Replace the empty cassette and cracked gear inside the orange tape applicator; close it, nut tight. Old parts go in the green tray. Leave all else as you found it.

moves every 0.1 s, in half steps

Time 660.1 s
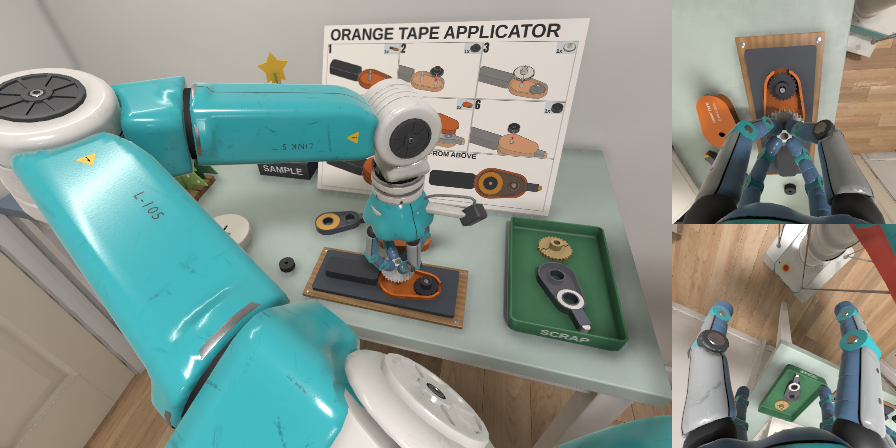C544 R583578275500600500419500558126t500427623i572500623m500572623r428500623e650526248 L512600334500600500540500408010t500512623i511500622m500489622r488500622e445532312

L500526498i488500493m500516491r512500493
L500526498
L500522498
L500518500
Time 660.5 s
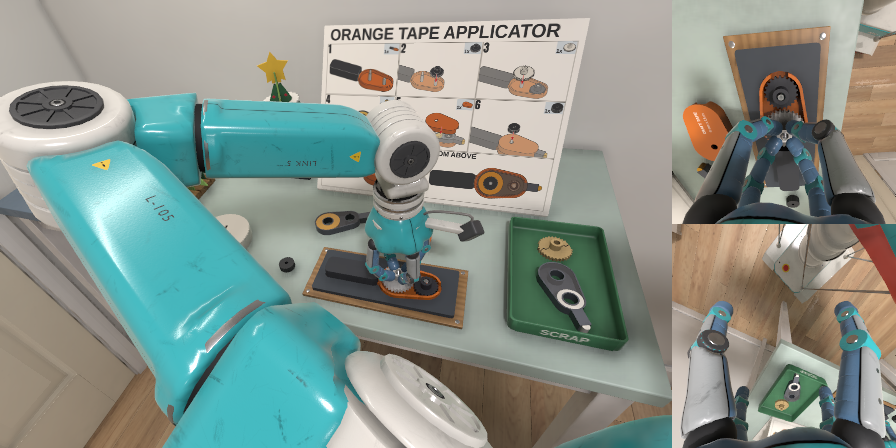C544 R583578275500600500419500558126t500427623i572500623m500572623r428500623e650526248 L512607334500600500537500407010t500512623i512500622m500489622r488500622e445535313

L498516500
hold
L500500498t500488493i488500494r512500494
hold
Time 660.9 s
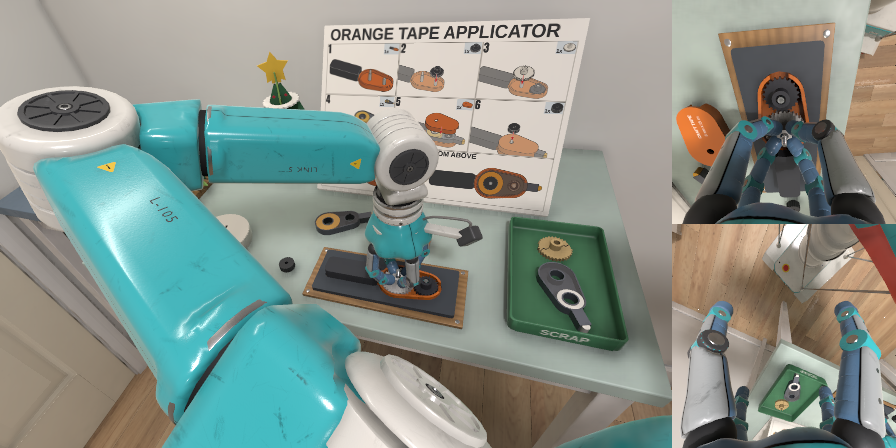C544 R583578275500600500419500558126t500427623i572500623m500572623r428500623e650526248 L512608334500600500538500407010t500512622i512500622m500489622r488500622e445536313

hold
Lt500491495i491500495m500512493r509500495
Lt500497499i497500499m500504498r503500499
Lt500501500i501500500m500499500r499500500
Lt500502500i502500500m500498500r498500500
